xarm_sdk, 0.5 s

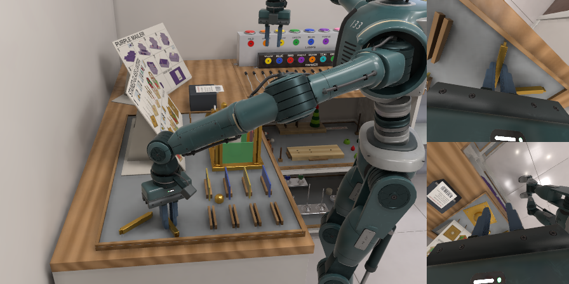R 382 -326 285, 0 0 -100, -100 1 0, 32. L 519 469 26, 0 0 -100, 73 69 0, 11. Base. Camera 206 1215 665, 23 -86 -46, -97 -25 -1
right.set_servo_cartesian([382.1, -325.7, 284.5, -179.9, 0.2, -90.3])
right.set_gripper_position(245)
left.set_servo_cartesian([518.7, 468.6, 26.0, -179.9, -0.1, 133.4])
left.set_gripper_position(83)
base.move(0.0, 0.0, 0.0)

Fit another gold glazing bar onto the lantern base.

right.set_servo_cartesian([381.8, -325.5, 284.6, -179.9, 0.2, -90.3])
left.set_servo_cartesian([518.6, 469.1, 92.2, -179.9, -0.1, 133.4])
left.set_gripper_position(0)
